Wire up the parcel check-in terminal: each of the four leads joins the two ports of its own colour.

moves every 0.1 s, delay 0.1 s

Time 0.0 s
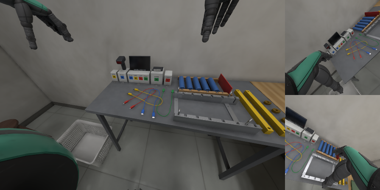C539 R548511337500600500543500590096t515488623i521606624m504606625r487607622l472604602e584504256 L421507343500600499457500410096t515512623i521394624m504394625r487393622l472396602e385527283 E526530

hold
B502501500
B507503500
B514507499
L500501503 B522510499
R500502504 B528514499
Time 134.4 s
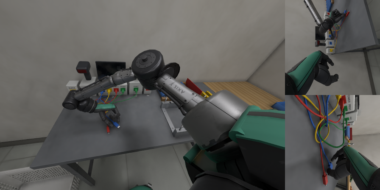C540 R476608324551577461561500580015t515526625i515568625m506543574r490540566l478539560e509528319 L386570286451577541436500423019t515477624i515429626m506456574r490460566l479461559e389538166 E464531

Rt501506500i501494500
R499501499t500505500i501492500
Rt500505500i501492499
Rt500505500i501490499
R500502498t500505500i501489499
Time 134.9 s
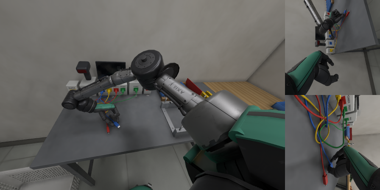C540 R475608324551577462561499580006t515533625i515565627m506543574r490540566l478539560e509529318 L386570286451577541436500423019t515477624i515429626m506456574r490460566l479461559e389538166 E464531

Rt500502499i501494498
Rt501507497i502488496m500500499r500500499l501500499
Rt501513495i503483494m500500497r500500497l501500497
Rt502516494i504480493
Rm500500497r500500497l501500497
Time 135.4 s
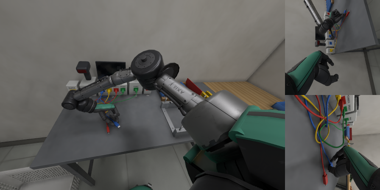C540 R475608324551577462561499580003t515535624i515562626m506544573r490540565l479539559e509528318 L386570286451577541436500423019t515477624i515429626m506456574r490460566l479461559e389538166 E464531

R499501498m500500497r500500497l501500497
R496497497499497500500m500500497
R493493495499493500500t501513496i502480493m500500497r500500497l500500498
R491490495500488500500t501512496i501483494m500500497r500500497l500500498
R491489496501484500500t501508498i500489496m500500497l500500498
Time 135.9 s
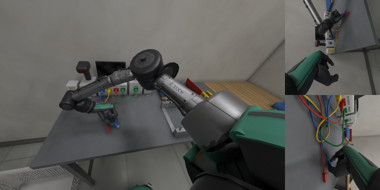C540 R474607323553576463557500582002t515535624i517562626m506544568r491540560l479539555e508528317 L386570286451577540436500423019t515477624i515429626m506456574r490460566l479461559e389538166 E464531

R488488496501480500500t501507498i501491497m500500497r499501498l500501498e493485493
R485488496500476500500e493483492
R481488497500472500500i501492498m500501499r499502499e492483491
R478489498501470500500t501509498i501491498l500501500e493484491
R477490500501469501500e496484493
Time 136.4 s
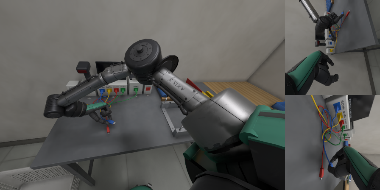C540 R468601322563576486523499597004t515534624i515561626m507544564r490541557l479540552e505521314 L386570286451577541437500423019t515477624i515429626m506456574r490460566l479461559e389538166 E464531

R476491502501469501500e498484494
R476492505501469500500t502510497i502488496m500500499r500501499l500501499e499488496
R475493506501469500500t502512496i502487495e505497503
R475495508501468501500t502514495i503485495e512506511
R476496510501469501500t501516495i502485495m500500499e517510515
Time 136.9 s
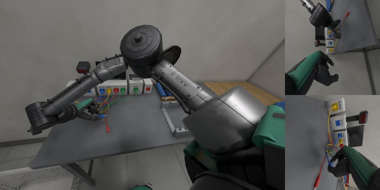C540 R455597326561576521469499595004t516534625i515561626m507545564r490543557l478542551e504515312 L386570286451577541436500423019t515477624i515429626m506456574r490460566l479461559e389538166 E464531

R477497512501469501500t501517494i503483494e520514517
R477498513501469501500e525518519
R478500515501469501500e527515518
R479500517501469502500t501516495
R481501518501469502500
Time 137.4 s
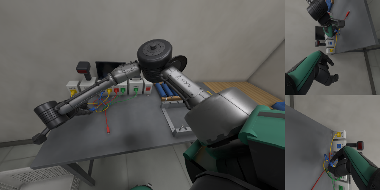C540 R442596333541576551423498564003t516535624i516561626m507545563r490543556l478542551e513522320 L386570286451577541436500423019t515477624i515429626m506456574r490460566l479461559e389538166 E464531

R483501520501469501500
R485503522501469501500e528497510
R487503523500469502500e528498509
R490503522500471502500e527500508
R493503522500474501500e522501506
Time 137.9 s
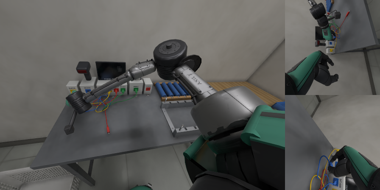C540 R431597343507576565401497514003t515535624i516561626m507545563r490543556l478542551e526521325 L386570286451577541436500423019t515477624i515429626m506456574r490460566l479461559e389538166 E464531

R496503521500477501500e516500504
R497503521500482501500
R498503522500488501500
R498503522500493501500
R499502518t502511496i501487496r500501499
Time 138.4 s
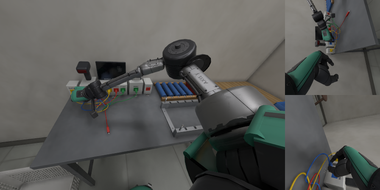C540 R427599354483575563403496478003t515535624i516561626m507545563r490543556l478542551e532520327 L386570286451577541436500423019t515477624i515429626m506456574r490460566l479461559e389538166 E464531

R499501511t502507498i501492498
Rm500500501r500500501
R500500502t501508498
Rl501499501
hold
